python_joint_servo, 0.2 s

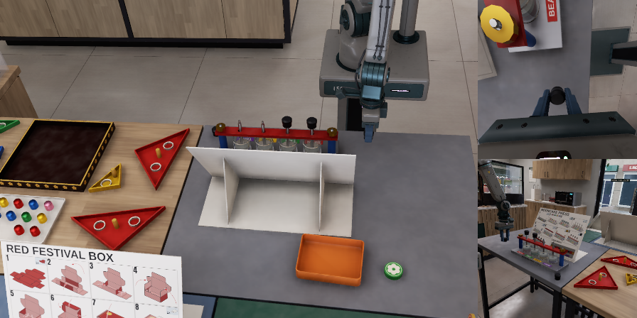R joints -22 23 -18 135 15 25 81, 407 37 66, -1 -1 -100, -100 -1 1, 28. Torso joints 527. Base. Camera 1676 6 1202, -69 -21 -69, -19 98 -10
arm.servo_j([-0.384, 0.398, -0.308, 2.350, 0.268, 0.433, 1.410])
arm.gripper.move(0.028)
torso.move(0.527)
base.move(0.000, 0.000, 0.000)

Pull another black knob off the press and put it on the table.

arm.servo_j([-0.324, 0.491, -0.233, 2.362, 0.341, 0.321, 1.350])
arm.gripper.move(0.000)
